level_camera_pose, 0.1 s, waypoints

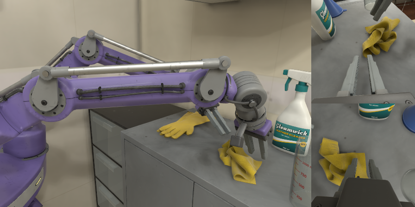R 295 326 570, 39 85 36, 65 2 -76, 27. L 251 338 739, 43 59 -68, -85 0 -53, 19. Camera 1278, 0 30 95, 100 -1 0
R574581393539585536565502424027 L563585435543559432415500447019

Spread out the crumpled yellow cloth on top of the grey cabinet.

L563584435543559432415500447019
